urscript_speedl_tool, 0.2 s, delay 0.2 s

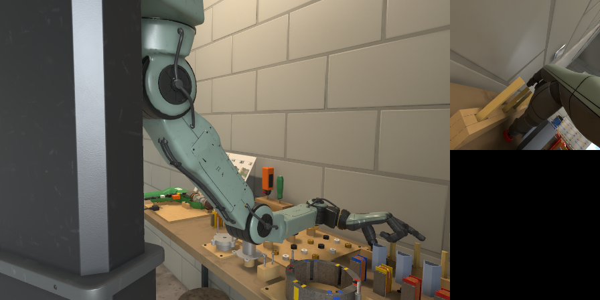R 528 370 891, 56 69 -45, 70 -69 -18, 75, tips 19 -7 149, 20 122 149, 8 53 90, -13 49 80. Base. Camera 431, 0 9 100, 100 -1 0

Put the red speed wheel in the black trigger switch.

speedl(in_tool([0.017, -0.028, -0.038, 0.00, 0.00, 0.00]), a=5)
rq_move(71)
set_thumb([0.002, -0.008, -0.002])
set_index([0.000, 0.000, 0.000])
set_middle([0.000, 0.000, 0.000])
set_ring([0.000, 0.000, 0.000])
set_base([0.000, 0.000, 0.00])
